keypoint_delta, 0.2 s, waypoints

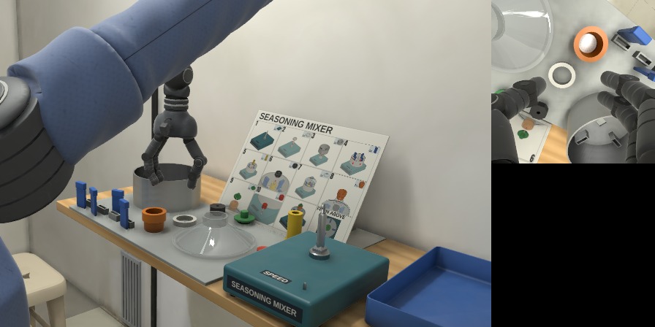R -164 389 1324, -2 100 -1, -96 -1 30, 72, tips 0 -48 177, 15 46 178, -15 46 178. Base. Camera 523, 1 25 97, 100 -5 0

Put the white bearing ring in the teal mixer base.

R519537506505501501496500503t500499500i500501500m500501500 B499501500
